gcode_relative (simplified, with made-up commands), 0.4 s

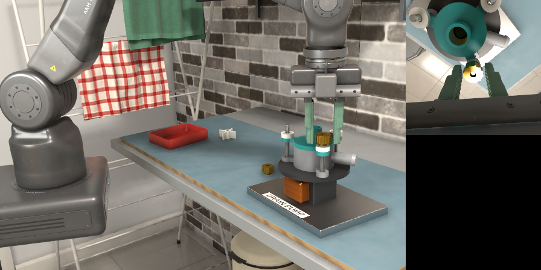R 567 -243 165, 0 0 -100, 94 -34 0, 33. Camera 257 -953 408, 13 95 -29, 99 -16 -6

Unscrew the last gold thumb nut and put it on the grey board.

G91 G1 X-0.8 Y0.5 Z0.3 A0.0 B0.0 C-47.6 S33.1
